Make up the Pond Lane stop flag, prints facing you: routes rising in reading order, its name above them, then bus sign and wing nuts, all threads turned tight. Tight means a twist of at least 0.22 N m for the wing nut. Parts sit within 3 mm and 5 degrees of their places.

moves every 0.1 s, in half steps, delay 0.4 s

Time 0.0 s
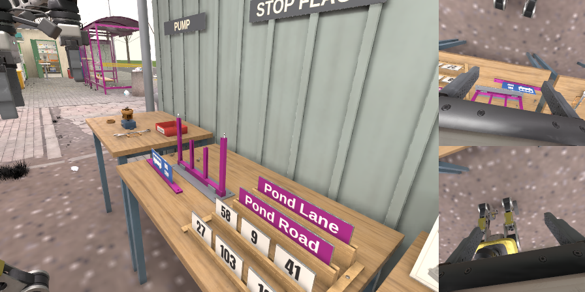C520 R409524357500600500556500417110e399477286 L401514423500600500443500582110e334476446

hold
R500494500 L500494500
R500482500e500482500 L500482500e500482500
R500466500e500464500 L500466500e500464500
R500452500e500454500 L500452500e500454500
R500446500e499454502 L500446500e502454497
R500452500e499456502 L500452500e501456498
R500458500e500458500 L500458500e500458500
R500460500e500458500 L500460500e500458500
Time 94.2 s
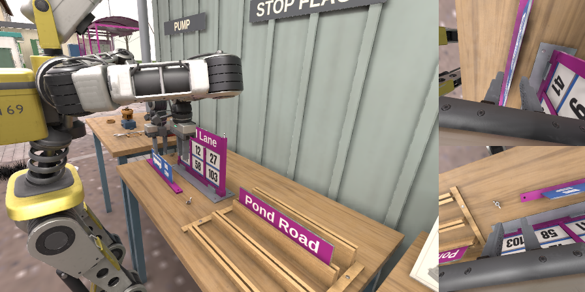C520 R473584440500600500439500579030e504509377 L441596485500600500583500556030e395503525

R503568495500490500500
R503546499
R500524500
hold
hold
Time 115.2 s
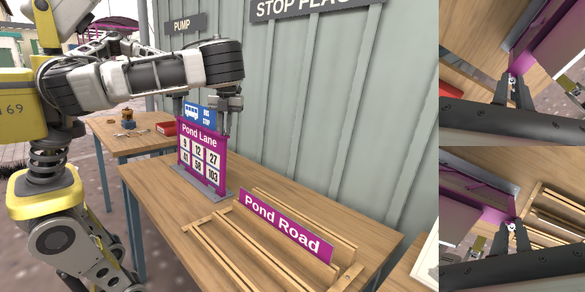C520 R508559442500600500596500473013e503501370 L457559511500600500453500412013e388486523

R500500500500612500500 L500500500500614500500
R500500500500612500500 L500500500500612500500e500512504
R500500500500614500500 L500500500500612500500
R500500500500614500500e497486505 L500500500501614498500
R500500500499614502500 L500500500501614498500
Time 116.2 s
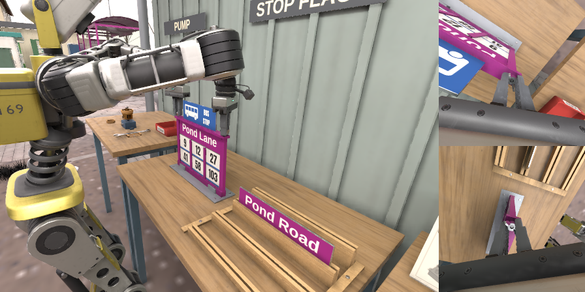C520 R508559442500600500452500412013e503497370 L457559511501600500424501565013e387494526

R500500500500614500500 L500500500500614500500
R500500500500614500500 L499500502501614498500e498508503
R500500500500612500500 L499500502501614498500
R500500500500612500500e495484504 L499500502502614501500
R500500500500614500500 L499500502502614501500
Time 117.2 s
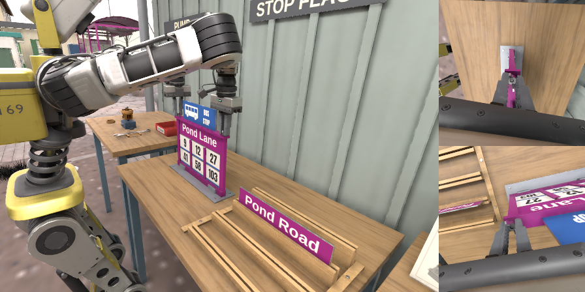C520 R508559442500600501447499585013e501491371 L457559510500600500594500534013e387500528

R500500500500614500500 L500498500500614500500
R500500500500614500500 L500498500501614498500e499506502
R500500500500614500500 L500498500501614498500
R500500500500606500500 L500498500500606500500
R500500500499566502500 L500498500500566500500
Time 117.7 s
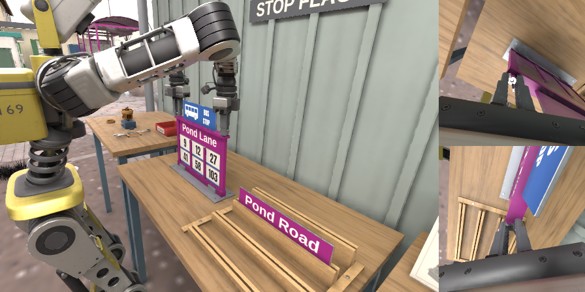C520 R508560442500600501546500589013e499487372 L457559510500600499577499436013e387502528

R500500500499524502500 L500498500500524500500
R500498500500504500500
hold
hold
hold
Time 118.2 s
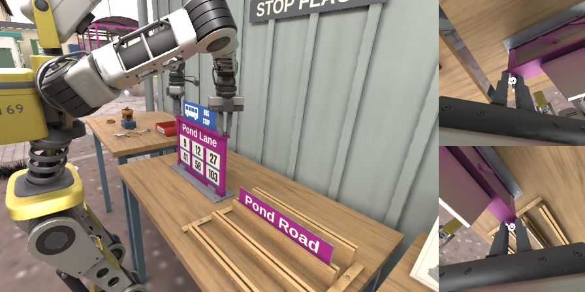C520 R508560442500600500598500519013e498484374 L457559510500600499497499400013e387504529

hold
hold
L499496502
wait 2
R500498500500500500528 L499496502500500500528
hold
R498498499
hold
R500500500500474500500 L501502498500476500500e501492498
R500500500500430500500 L501502498500432500500
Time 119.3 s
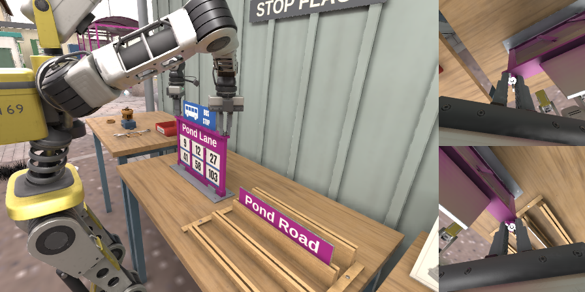C520 R509559442500600500599500517027e498484374 L457559510500600499495499400015e387504529

R500500500500400500500e505512496 L500500500500400500500
R500502500500390500500 L500500500500388500500e498492499
R500500500500386500500 L500500500500386500500
R500500500500386500500 L500500500500386500500e502486497
R500502500500386500500 L500502500500386500500
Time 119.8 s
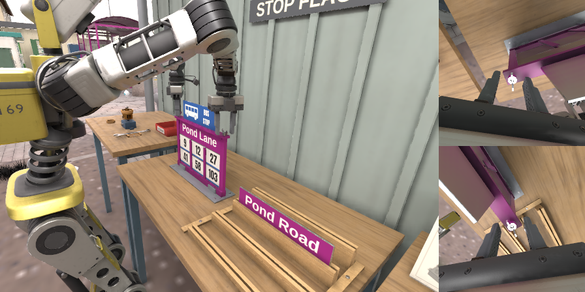C520 R508559442500600500592500539041e498485373 L457559511501600500518500402041e387503529

R500500500500386500500 L500500500500388500500
R500500500500388500500 L500500500498388499500e501492498
R500500500500388500500 L500498500498386499500
R500500500502386501500e502506497 L500498500500386500500
R501500498500386500500 L500500500499386502500
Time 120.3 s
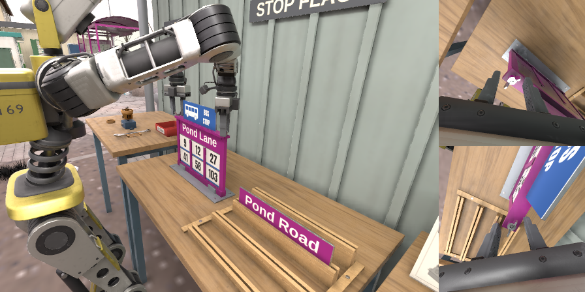C520 R508559442500600500513500599041e500489372 L457559511501600500594499465041e386501528

R500500500501386498500 L500500500500386500500e503484495
R498500499500386500500 L500500500500388500500
R500500500500388500500 L500500500498388499500
R500500500500388500500 L500500500498386499500e499490497
R500500500500386500500 L500500500500386500500
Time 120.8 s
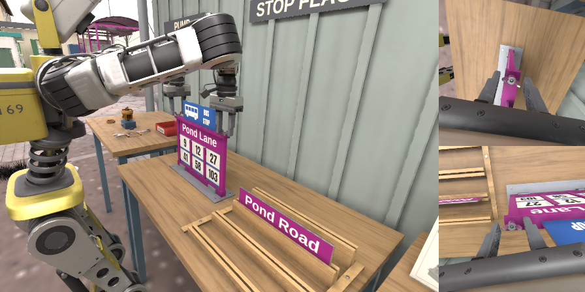C520 R508559442499600500421500561041e501492371 L457559511500600500577500564041e387499528

R500500500500386500500 L501500498500388500500e503486495
R500500500500386500500 L500500500500386500500
R500500500500386500500e501506498 L499500502498386499500e500486496
R500500500500388500500 L500500500498386499500
R500500500500388500500 L500498500500388500500
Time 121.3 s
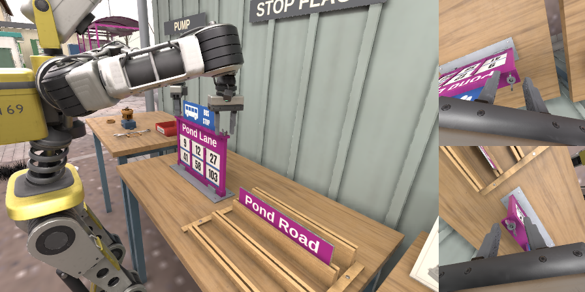C520 R508559442500600500407500462041e502496371 L457559511501600500484500599041e387495527

R500500500500386500500 L500500500500388500500e501484494
R500500500499386502500 L500500500498386499500
R500500500500386500500e502504501 L500500500498386499500e502482492
R500502500500388500500 L498502499500386500500
R500500500500388500500 L500500500500388500500
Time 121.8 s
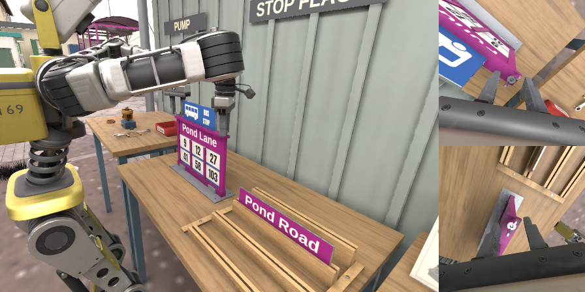C520 R508559442500600500486500401041e503499370 L457559511500600500407500536041e387492526

R500500500500386500500 L501500498498388499500e502484492
R500500500500410500500 L500498500500412500500
R500500500500456500500 L500498500500456500500
L500500500500488500500
hold
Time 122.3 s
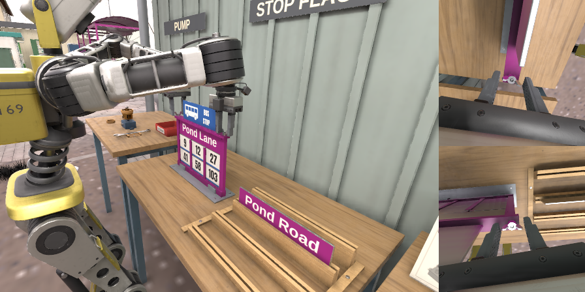C520 R508559442500600500578500438041e503501370 L457559511500600500422500437041e387488524

R500500500500500500460 L500500500500500500460
L500500500
hold
hold
R500500500500526500500 L500500500500526500500
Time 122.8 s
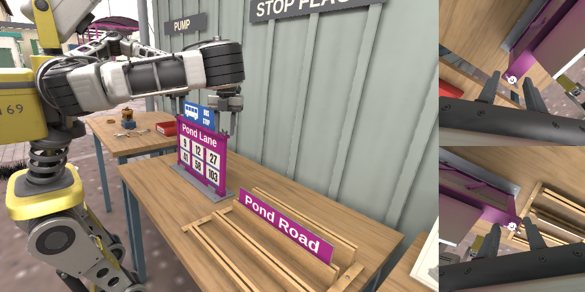C520 R508559442500600500597500474041e504502370 L457559511500600500453500412041e388486523

R500500500500570500500e497490501 L500500500500570500500e500508504
R500500500500600500500 L500500500500602500500
R500500500500612500500 L500500500500612500500
R500500500500614500500 L500500500500614500500e499514506
R500500500500614500500 L500500500500614500500
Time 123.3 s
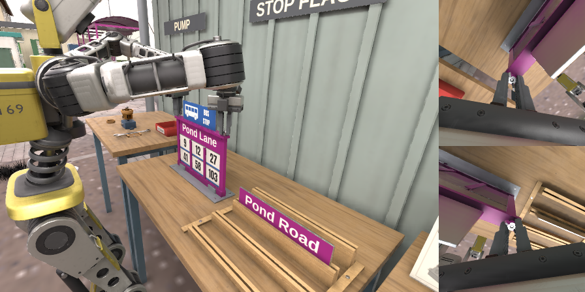C520 R508559442500600500595500467013e504502370 L457559511500600500447500415013e388486523

R500500500500612500500e497488501 L500500500500614500500
R500500500500614500500 L500500500500612500500
R500500500500614500500 L500500500500612500500e500512504
R500500500500614500500 L500500500501614498500
R498500499500612500500e496486502 L499500502501614498500
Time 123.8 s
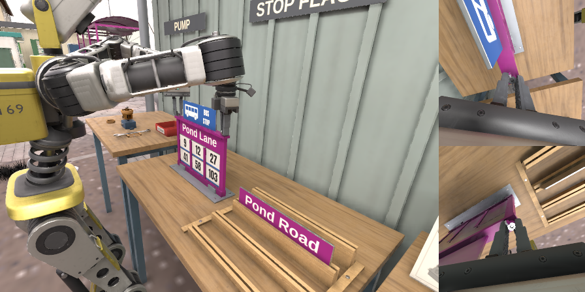C520 R508559442500600500525500403013e503500370 L457559511500600500400500498013e387490525

R498500499500612500500 L499500502502614501500
R498500499500614500500 L499500502502614501500e501508503
R498500499500614500500 L499500502502614501500
R498498499500614500500 L499500502501614498500
R498498499500614500500 L499500502501612498500e499506502
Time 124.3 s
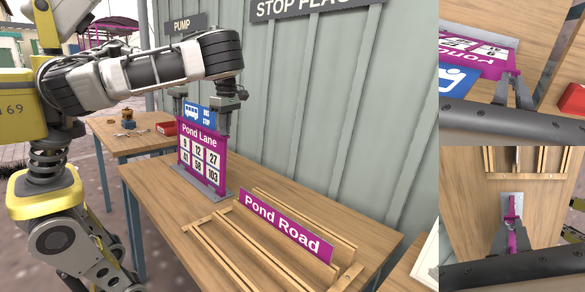C520 R508559442500600500429500430013e502497371 L457559511501600500448501585013e387495527

R498498499500614500500e494484501 L499498502503612499500
R498498499499612502500 L499498502503614499500
R498498499499612502500 L499498502502614501500
R498498499500614500500 L499498502502614501500
R498498499500614500500e494482501 L499498502501614498500e499506502
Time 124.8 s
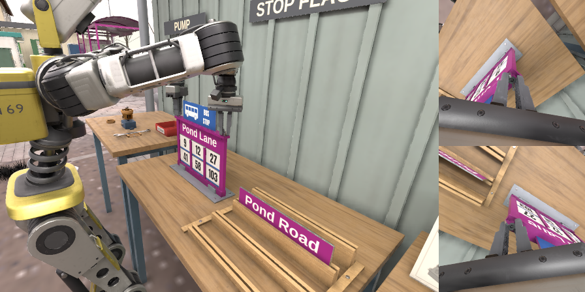C520 R508559442500600500404500526013e502494371 L457559510501600499547500588013e386498528

R498498499500614500500 L499498502501614498500
R498498499500614500500 L499498502501612498500
R498498499500612500500 L499498502503612499500e502508501
R500498500500612500500 L501498503503614499500
R500498500500614500500e491478506 L501498503500614500500e500504500
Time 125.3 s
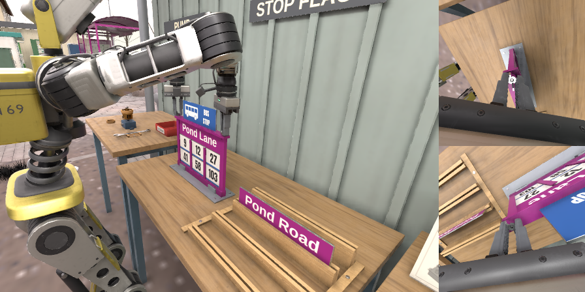C520 R508559442500600500474500597013e501491371 L457559510500600499600500503013e387500528

R500498500500614500500 L501498503500614500500
R500498500500614500500 L499498502501614498500
R500498500500588500500 L499498502501588498500e500500500
R500498500500544500500 L499498502501544498500
hold
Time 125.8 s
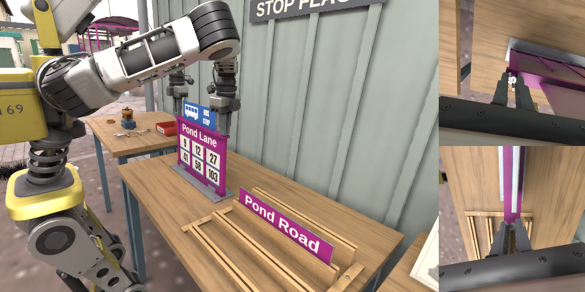C520 R508559442500600501570500571013e499486373 L457559510500600499553499415013e387503529

hold
R500498500500500500528 L500498500502500501528
hold
hold
L500500500
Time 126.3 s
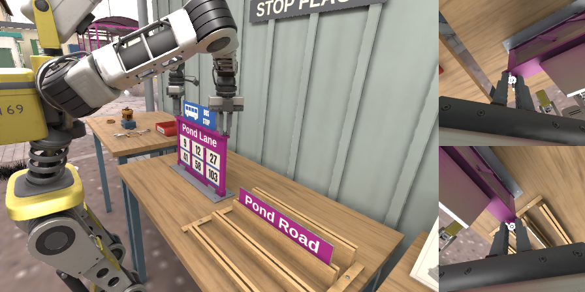C520 R508559442500600500598500518013e498484373 L457559510501600499494499400013e386503529

R500500500499492502500 L500500500500492500500
R498500499500454500500 L500500500500452500500
R498500499500412500500 L500500500500410500500
R500502500500390500500e507514497 L500500500498392499500e498492499
R502502501500386500500 L500500500498388499500
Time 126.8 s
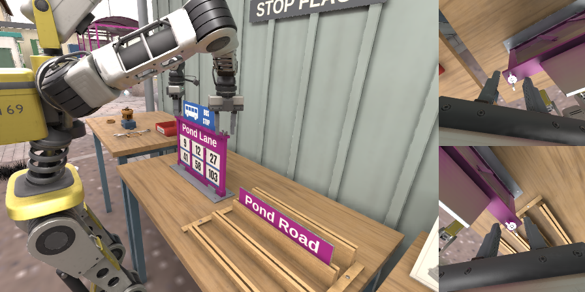C520 R508559442500600500598500518041e498484373 L457559511500600500494500400041e387503529

R500500500500386500500 L500500500500386500500
R498500499500388500500 L500502500499386502500e502488497
R500500500500388500500 L500500500500386500500
R500500500500386500500 L500498500500386500500
R500500500500386500500e504510498 L500500500500388500500
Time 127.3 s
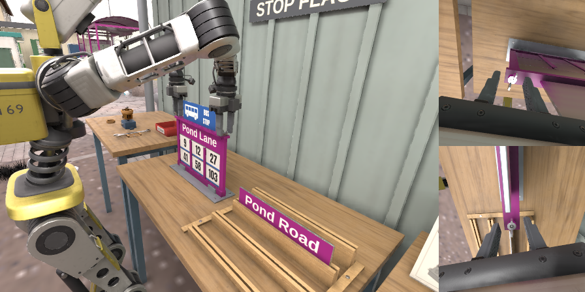C520 R508559442500600500560500580041e499487372 L457559511501600500563499423041e386502529

R500500500500386500500 L500500500500388500500
R500500500500386500500 L500500500500386500500e499488497
R500500500500388500500 L500500500498386499500
R500500500502388501500 L503500499498386499500e500484496
R500500500502386501500 L500500500499386502500
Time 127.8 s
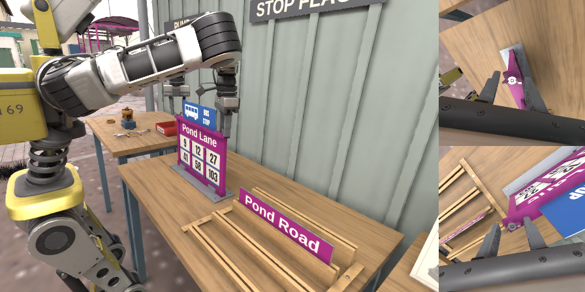C520 R508559442499600500461500592041e501491371 L457559511500600500599500516041e386500528

R500500500500386500500e503508499 L500500500499388502500
R500500500500386500500 L500500500500388500500
R499500502500386500500 L500500500500386500500
R500500500500388500500 L500500500500386500500e500488496
R500500500500388500500e501506498 L500500500500386500500
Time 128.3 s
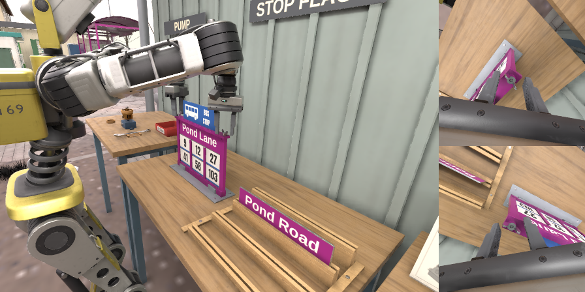C520 R508559442499600500401499513041e502495371 L457559511500600500535500594041e387497527

R500500500500386500500 L498498499500388500500
R500500500500386500500 L500500500498388499500e500486496
R500500500500386500500 L500500500498386499500
R500500500500386500500 L500500500500386500500
R500500500500386500500e501504498 L500500500500386500500e502484492
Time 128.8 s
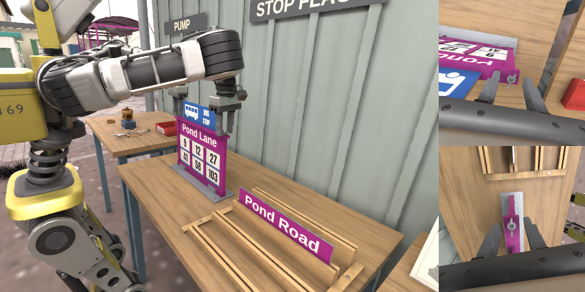C520 R508559442500600499439499421041e503498371 L457559511500600500437500577041e387494526

R501500498500388500500 L500500500500386500500
R500500500500388500500 L500500500500388500500
R500500500500386500500 L500500500500388500500e502482492
R500500500500394500500 L500500500500394500500
R500500500500434500500 L500500500500432500500
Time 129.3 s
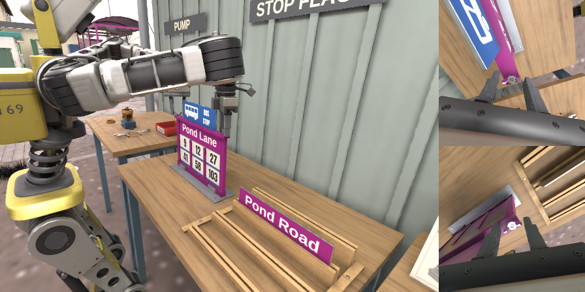C520 R508559442500600500538500408041e503500370 L457559511500600500401500484041e387490525

R500502500500474500500
L500500500
R500500500500500500460 L500498500500500500460
hold
hold
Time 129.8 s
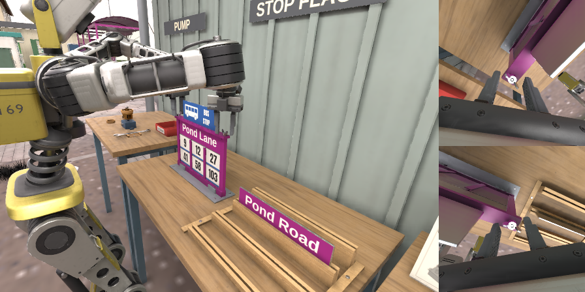C520 R508559442500600500596500473041e504502370 L457559511500600500452500412041e388486523

hold
R500500500500508500500 L500500500500508500500
R500500500500548500500e498488503 L500500500500546500500
R500500500500590500500 L500500500500588500500e497510505
R500500500500608500500 L500500500500610500500
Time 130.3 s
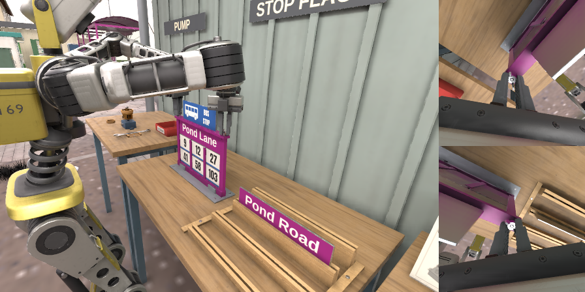C520 R508559442500600500597500475013e504502370 L457559511500600500453500412013e388486523

R500500500500612500500 L500500500500614500500
R500500500500614500500 L500500500500614500500e498516508
R500500500500614500500 L500500500500612500500
R500498500500614500500 L500500500500612500500e497512505
R500498500500614500500 L500500500500614500500
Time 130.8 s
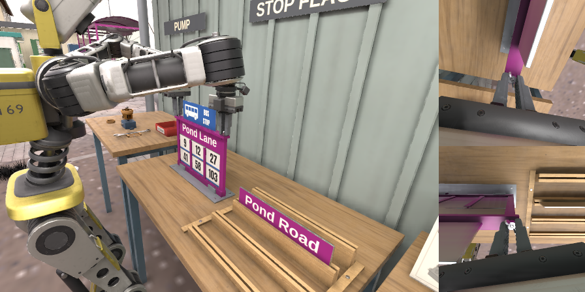C520 R508559442500600500570500429013e503500370 L457559511500600500415500448013e387489524

R500498500500614500500e496486502 L500500500500614500500e497512505
R500498500500614500500 L500500500500614500500
R500498500500612500500 L499500502500614500500
R500498500500612500500 L499500502500614500500e498508503
R498498499500614500500 L499500502500612500500
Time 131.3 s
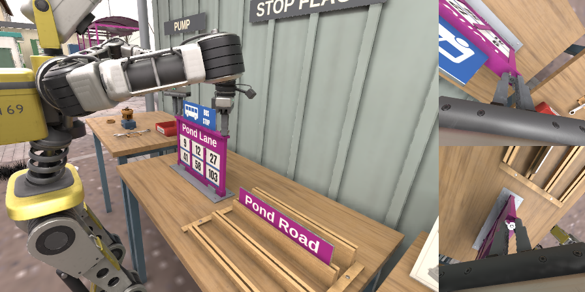C520 R508559442500600500474500403013e503499370 L457559511500600500412500548013e387493526

R498498499500614500500e496484500 L499500502501612498500
R498498499500614500500 L499500502501614498500
R498498499500614500500 L499500502502614501500e499506502
R498498499500614500500 L499500502502614501500
R498498499500612500500 L499500502503614499500
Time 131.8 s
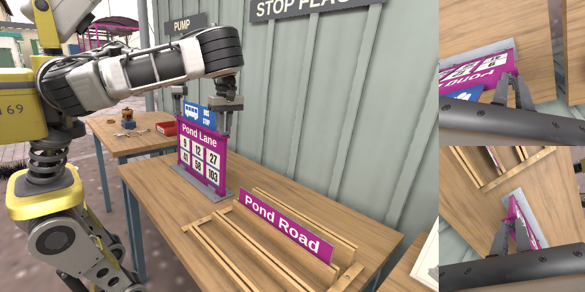C520 R508559442500600500403500474013e502496371 L457559510500600500497500600013e387496527

R498498499500612500500e494484501 L499500502501612498500e498508503
R498498499500614500500 L499500502501612498500
R498498499500614500500 L499498502503614499500
R498498499500614500500 L499498502503614499500e499506502
R498498499500614500500e492480505 L501498503500614500500
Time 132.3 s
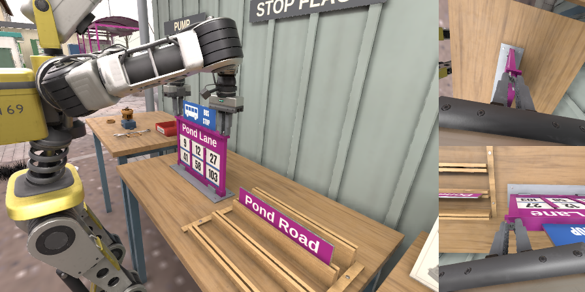C520 R509559442500600500429500570013e501493371 L457559510500600500585500553013e387499528

R498498499500614500500 L501498503500612500500
R497498501500612500500 L501498503501612498500
R497498501502612501500 L501498503501614498500e499506502
R497498501502614501500 L501498503501614498500
R499498502500606500500 L501498503501606498500
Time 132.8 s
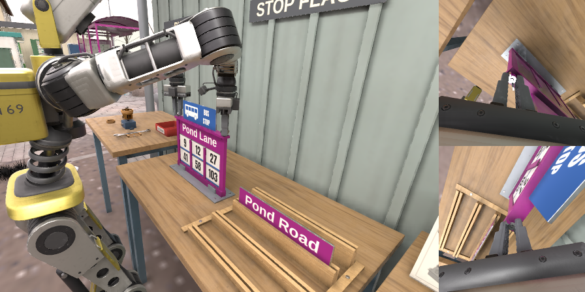C520 R509559442500600500525500597013e500489372 L457559510500600499588500453013e387501528

R499498502499568502500 L501498503501566498500e500500500
L502498501501524498500
R500498500500504500500
hold
hold
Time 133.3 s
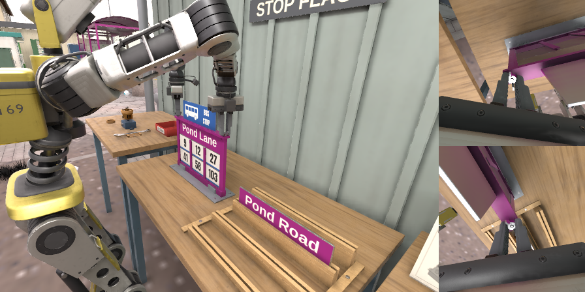C520 R508559442500600500596500529013e498485373 L457559510500600499506500400013e387504529

R499498502500500500528 L502498501500500500528
hold
L500500500
hold
R501500498500492500500 L500500500500492500500
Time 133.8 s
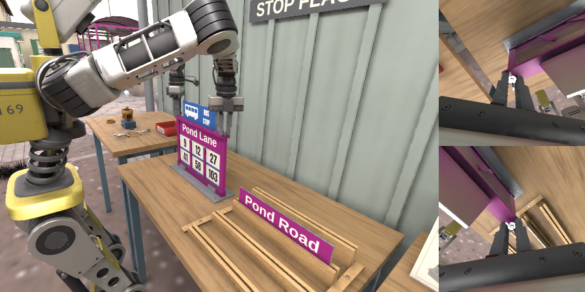C520 R508559442500600500598500518013e498484373 L457559510500600500495500400014e387504529

R500500500500456500500e500500500 L500500500500456500500
R498500499500418500500 L500500500500418500500
R500500500500400500500 L498500499500400500500
R501502498500396500500 L500500500500396500500e498490499
R500500500500396500500 L500500500500396500500
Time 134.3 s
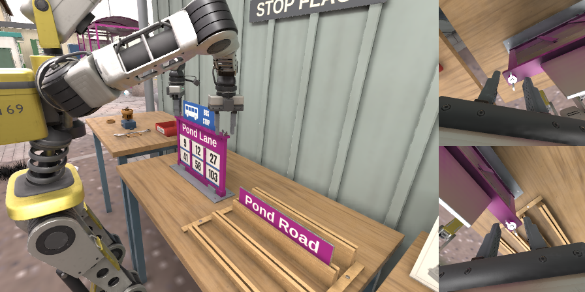C520 R508559442500600500597500524041e498484373 L457559511500600500501500400041e387504529

R500500500500396500500 L500500500500396500500
R500500500500396500500 L500500500500394500500e499488497
R500500500500396500500 L500500500500394500500
R500500500500394500500e504510498 L501498498500396500500
R500500500500394500500 L500500500500396500500
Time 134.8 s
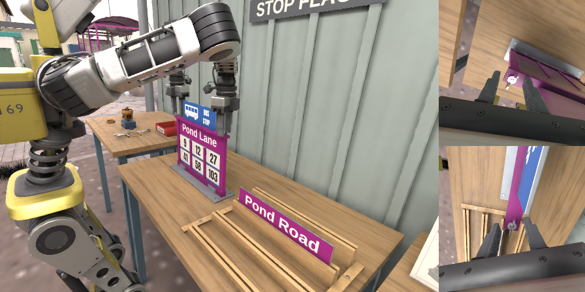C520 R508559442500600500548500588041e500488372 L457559511500600500574500433041e387502529

R500500500500396500500 L500500500500396500500
R500500500500396500500 L500500500500396500500e499490497
R500500500502396501500 L500500500498394499500
R500500500502402501500e502506497 L500500500498402499500
R501500498500438500500 L500500500500438500500
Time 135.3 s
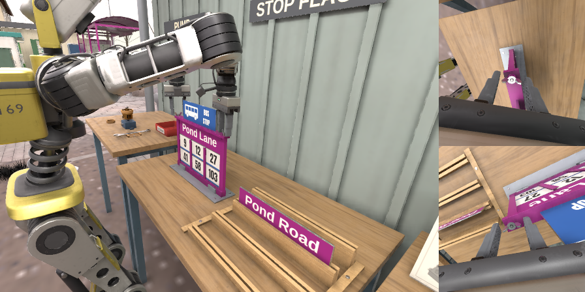C520 R508559442500600500447500585041e501492371 L457559511500600500595499532041e387500528

hold
R500500500500496500500
R500500500500500500460 L500500500500500500460
hold
R500500500
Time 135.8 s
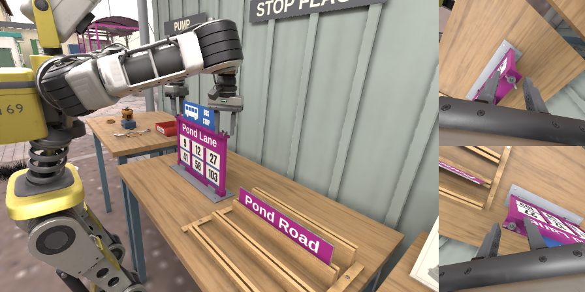C520 R508559442500600500403500526041e502494371 L457559511501600500547499588041e386498528

hold
R499500502500508500500 L502500501500506500500
R499500502500546500500 L502500501500532500500
R499500502500586500500 L502500501500560500500e500502500
R499500502500606500500 L502500501500574500500
